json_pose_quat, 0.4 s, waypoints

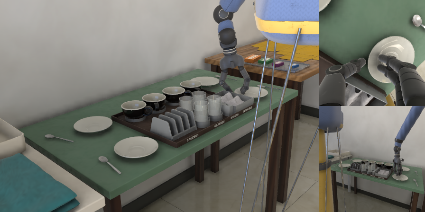R 268 -717 32, -18 -3 -98, -97 -17 19, 32, tips 0 -28 177, 15 27 178, -15 26 178. Base. Camera 144 954 618, 27 -89 -37, -96 -27 -5
{"arm": {"position": [0.268, -0.717, 0.032], "rotation": [0.071, 0.762, -0.641, -0.062], "gripper": 0.032, "thumb": [0.000, -0.028, 0.177], "index": [0.015, 0.027, 0.178], "middle": [-0.015, 0.026, 0.178]}, "base": [0.000, 0.000, 0.000]}

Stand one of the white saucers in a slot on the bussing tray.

{"arm": {"position": [0.260, -0.717, 0.026], "rotation": [0.070, 0.762, -0.641, -0.060], "index": [0.015, 0.027, 0.179], "middle": [-0.015, 0.027, 0.178]}}
